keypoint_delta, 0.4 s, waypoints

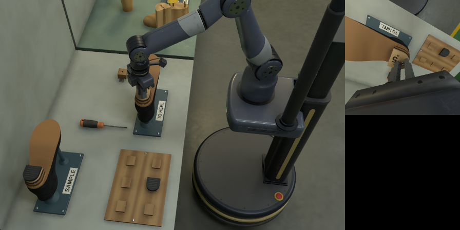R -112 1030 873, 0 100 -1, 57 -1 -82, 14. Base. Camera 2067, 0 80 60, 100 0 0

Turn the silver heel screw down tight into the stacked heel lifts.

R501500499484500476513501527
